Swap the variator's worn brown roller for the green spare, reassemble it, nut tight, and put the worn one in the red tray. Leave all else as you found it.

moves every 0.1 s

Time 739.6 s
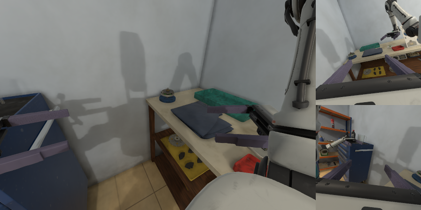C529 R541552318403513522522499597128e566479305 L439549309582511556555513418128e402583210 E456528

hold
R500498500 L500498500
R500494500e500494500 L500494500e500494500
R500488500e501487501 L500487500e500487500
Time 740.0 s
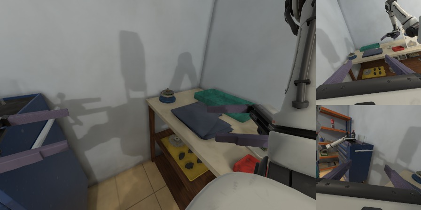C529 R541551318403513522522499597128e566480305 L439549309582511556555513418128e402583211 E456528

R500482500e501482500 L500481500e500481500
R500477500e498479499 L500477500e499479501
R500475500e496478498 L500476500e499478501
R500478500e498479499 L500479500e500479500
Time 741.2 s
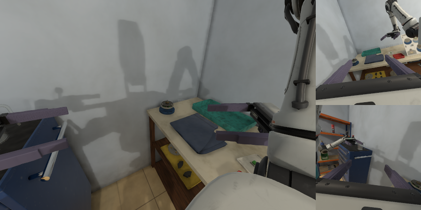C529 R541550318403513522522499597128e565479304 L439547309582511556555513418128e402583211 E456528

R500481500e501481500 L500481500e500481500
R500481500e500481500 L500481500e500481500
R500481500e500481500 L500482500e500481500
R500484500e503483502 L500485500e501483499
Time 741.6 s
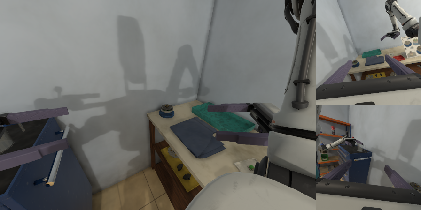C529 R541550318403513522522499597128e565479304 L439548309582511556555513418128e402583211 E456528

R500490500e506487503 L500490500e502487498
L500496500
hold
hold
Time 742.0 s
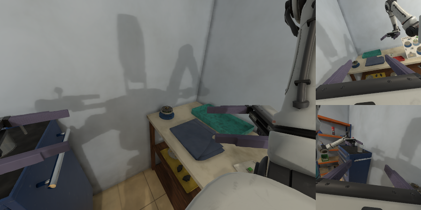C529 R541552318403513522522499597128e566479305 L439549309582511556555513418128e402583210 E456528

hold
hold
L498501495493500503500
L496502489484499508500
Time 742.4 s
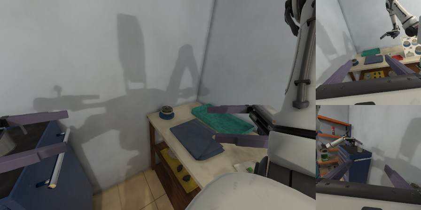C529 R541552318403513522522499597128e566479305 L438550307581518555555508417128e401581210 E456528

L493502480474494514500
L488504473466488518500
L484504471464480518500
L483502471468471518500
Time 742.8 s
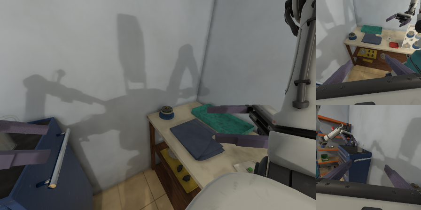C529 R541552318403513522522499597128e566479305 L433551296557564552575486435128e390560205 E456528

L482500472474464517500
L481499474481459514500e494459491
L481497475488455512500e497466493
L482496475494454510500e499462491
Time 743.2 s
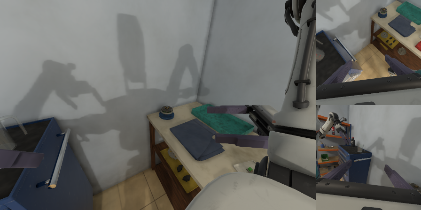C529 R541552318403513522522499597128e566479305 L425551284506584553600495498128e387542200 E456528

L483494475500454507500e500455483
L484493477505457506500e504452483
L488495482506467504500e506462489
L493497489505479502500e505474492
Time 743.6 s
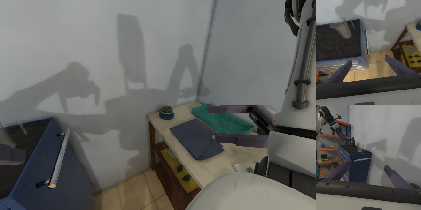C529 R541552318403513522522499597128e566479305 L418548275468579551585501552128e388523194 E456528

L497499495503490501500e503487496
Le501497499
L500500500
hold
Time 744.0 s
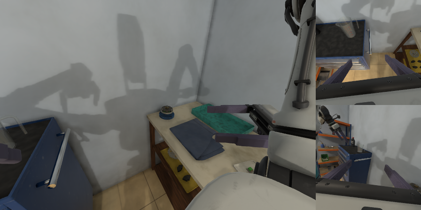C529 R541551318403513522522499597128e566479305 L418548274464578551582500557128e389519193 E456528

B501500499
B505500492
B513500480
B522499465
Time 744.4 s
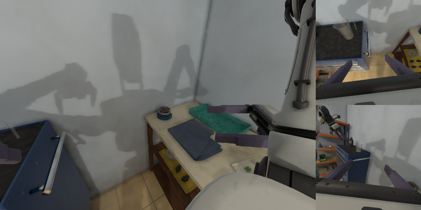C528 R541551318403513522522499597128e565479305 L418548274465578551582500557128e390520190 E456528

R500501501 L500501502 B530499452
B537498442
L500500501 B542498435
B544497431
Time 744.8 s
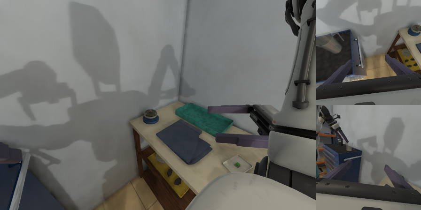C529 R542551318403513523523499597128e566479305 L418548274465579551582500557128e391519188 E456528

R500500501 L500500501 B545497430
B544497431
B540497436
B535498444
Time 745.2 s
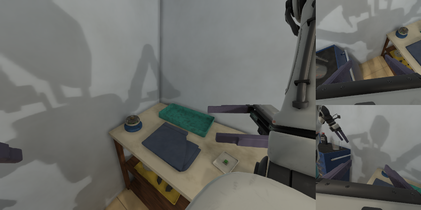C529 R542551318403513523523499597128e566479304 L418548275465579551582500557128e391519189 E456528

B528499455
B520499467
B512500481
R500500499 B504500493
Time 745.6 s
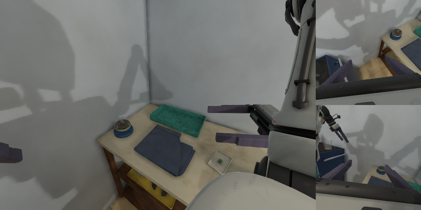C529 R542551318403513522522499597128e566479305 L418548274465579551582500557128e389519192 E456528

L500500498 B500500494
B500500487
R500500501 L500500500 B502500478
R500500501 B504500469
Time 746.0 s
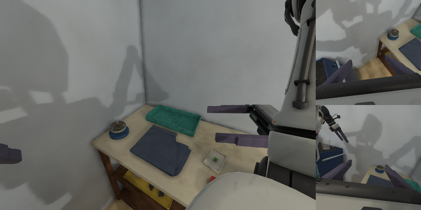C529 R541551318403513522522499597128e565479305 L418548274465578551582500557128e389520191 E456528

L500500501 B504500461
B504500454
B505500448
B506500442
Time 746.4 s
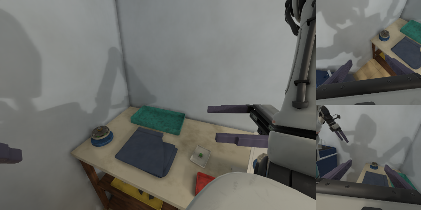C529 R542551318403513522523499597128e564479306 L418548274465579551582500557128e390519190 E456528

L500500501 B506500436
B507499431
R501500500 B507499428
B507499425
